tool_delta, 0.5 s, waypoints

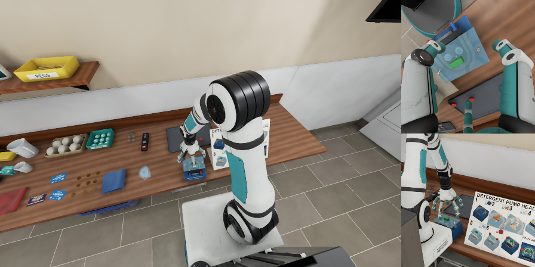R -59 734 442, -1 100 1, -26 -1 96, 144, tips 0 -77 147, 77 -25 147, 47 66 147, -47 66 147, -77 -25 147. Base. Camera 881, 0 76 65, 100 0 0

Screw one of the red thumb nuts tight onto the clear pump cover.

R519599500474504485468t500510500i481506500m488484500r512484500l519507500 B500500500
